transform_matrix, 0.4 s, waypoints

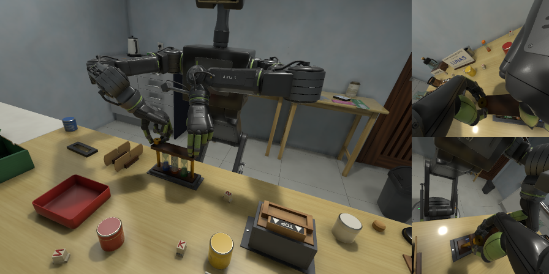R 424 -65 133, -1 1 -100, -70 72 1, 20, tips 15 28 125, 24 63 126, 6 64 126, -10 43 56, -22 42 51. L 428 68 133, 0 -1 -100, -89 -45 1, 20, tips 14 -29 124, 24 -64 125, 6 -64 125, -10 -43 56, -22 -42 51. Base. Camera 913 278 466, -83 -29 -48, -37 93 7
right matrix: -0.717 -0.697 -0.008 0.424 -0.697 0.717 0.006 -0.065 0.002 0.009 -1.000 0.133; gripper: 0.020; thumb: 0.015 0.028 0.125; index: 0.024 0.063 0.126; middle: 0.006 0.064 0.126; ring: -0.010 0.043 0.056; little: -0.022 0.042 0.051
left matrix: 0.450 -0.893 -0.004 0.428 -0.893 -0.450 -0.008 0.068 0.005 0.007 -1.000 0.133; gripper: 0.020; thumb: 0.014 -0.029 0.124; index: 0.024 -0.064 0.125; middle: 0.006 -0.064 0.125; ring: -0.010 -0.043 0.056; little: -0.022 -0.042 0.051
base: 0.000 0.000 0.000

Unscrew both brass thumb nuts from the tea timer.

right matrix: -0.910 -0.415 -0.003 0.425 -0.415 0.910 -0.007 -0.066 0.006 -0.005 -1.000 0.134; gripper: 0.032; thumb: 0.015 0.024 0.125; index: 0.024 0.069 0.126; middle: 0.006 0.069 0.126; ring: -0.009 0.040 0.060; little: -0.021 0.040 0.056
left matrix: 0.137 -0.990 -0.019 0.427 -0.991 -0.137 0.000 0.069 -0.003 0.019 -1.000 0.132; gripper: 0.025; thumb: 0.014 -0.027 0.124; index: 0.024 -0.068 0.125; middle: 0.007 -0.067 0.124; ring: -0.010 -0.041 0.056; little: -0.021 -0.042 0.051
